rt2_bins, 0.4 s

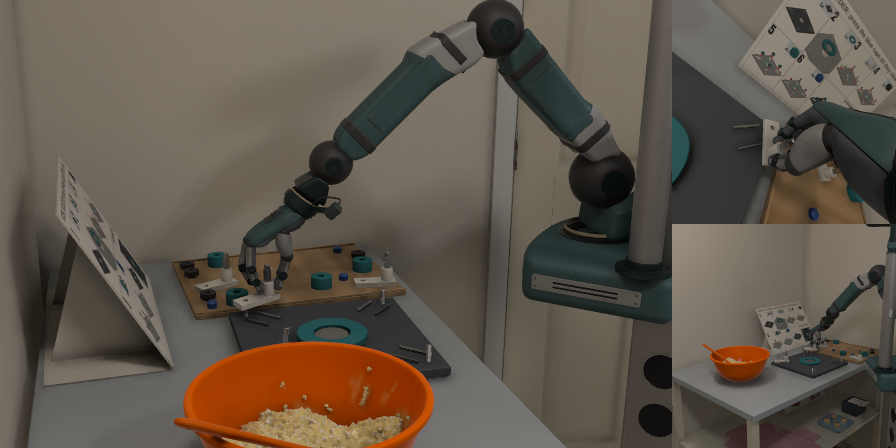R 523 396 69, 0 0 -100, 78 63 0, 15, tips 16 32 125, 24 62 126, 7 62 125. Base. Camera -313 1590 606, 48 -83 -28, -86 -50 0

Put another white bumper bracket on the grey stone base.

0 119 134 121 128 128 131 254 128 127 128 128 128 128 128 128 128 128 128 128
